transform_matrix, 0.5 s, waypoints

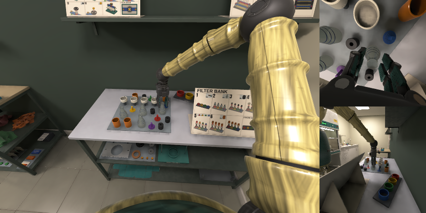R 794 -190 97, 0 0 -100, 0 -100 0, 46. Base. Head -13 40. Camera 133 -19 644, 75 -17 -64, -22 -98 0
matrix: 1.000 0.001 -0.001 0.794 0.001 -1.000 0.002 -0.190 -0.001 -0.002 -1.000 0.097; gripper: 0.046
base: 0.000 0.000 0.000
head: -0.224 0.700

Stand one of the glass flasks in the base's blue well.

matrix: 1.000 0.001 -0.001 0.794 0.001 -1.000 0.002 -0.191 -0.001 -0.002 -1.000 0.102; gripper: 0.017
